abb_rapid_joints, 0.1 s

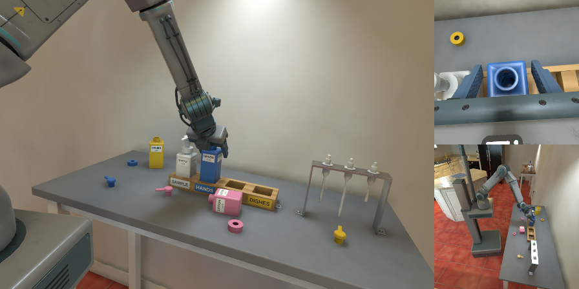R joints 20 38 -12 112 131 20 42, 617 -275 132, 67 -18 -72, -26 -96 0, 72. Torso joints 569. Base. Camera -173 -338 367, 96 7 -26, 9 -99 8
MoveAbsJ [20.3,38.2,-12.1,112.2,130.6,20.4,42.2], vmax, fine, tool0;
g_MoveTo 72.3;
Set_torso [568.8];
Set_base [0.0,0.0,0.0];

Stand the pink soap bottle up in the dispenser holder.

MoveAbsJ [26.3,32.8,-4.6,111.9,121.2,14.0,49.0], vmax, fine, tool0;
Set_torso [569.7];
